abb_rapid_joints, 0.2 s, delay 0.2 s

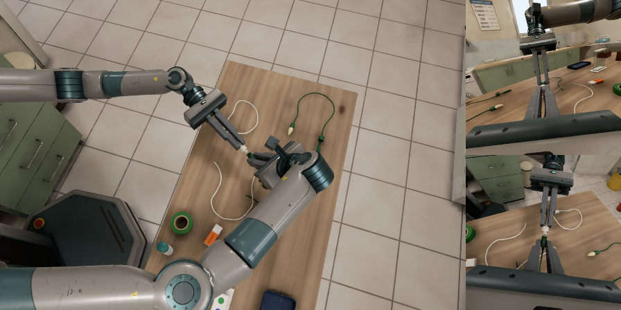R joints 79 36 -76 50 -66 87 -87, 745 -266 897, -10 58 -81, 99 17 0, 15. L joints 48 3 -43 64 -80 47 -68, 734 -200 900, 18 -97 -16, -98 -18 -1, 9. Torso joints 669. Camera 514 -514 1742, 20 32 -92, 84 -55 0
T_ROB_R: MoveAbsJ [78.5,35.5,-75.7,50.4,-66.2,87.5,-87.0], vmax, fine, tool0;
T_ROB_R: g_MoveTo 14.8;
T_ROB_L: MoveAbsJ [47.7,2.9,-42.9,64.0,-79.8,46.8,-67.9], vmax, fine, tool0;
T_ROB_L: g_MoveTo 9.0;
Set_torso [668.8];

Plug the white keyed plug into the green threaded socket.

T_ROB_R: g_MoveTo 0.0;
T_ROB_L: MoveAbsJ [47.9,1.6,-42.6,62.3,-79.4,46.7,-69.4], vmax, fine, tool0;
T_ROB_L: g_MoveTo 0.0;
